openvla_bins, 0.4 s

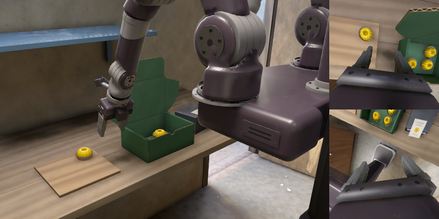R 216 -162 1017, -28 94 20, 25 -13 96, 94. L -173 62 1008, -26 73 63, 79 -22 57, 64. Base. Camera 538, 0 -93 -36

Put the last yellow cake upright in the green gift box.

127 128 128 128 128 128 255 64 149 130 143 120 137 182 128 128 128
